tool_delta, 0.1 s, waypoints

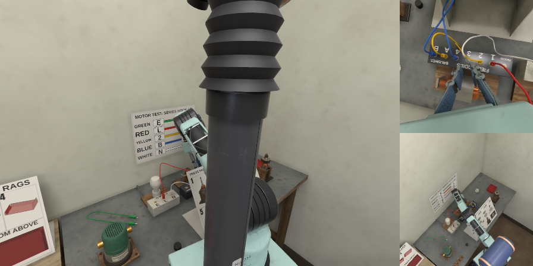R 5 556 929, 34 93 -17, -45 0 -89, 23. Base. Camera 671, 1 34 94, 100 -2 0

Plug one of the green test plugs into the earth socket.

R507502491500503500500 B500500500
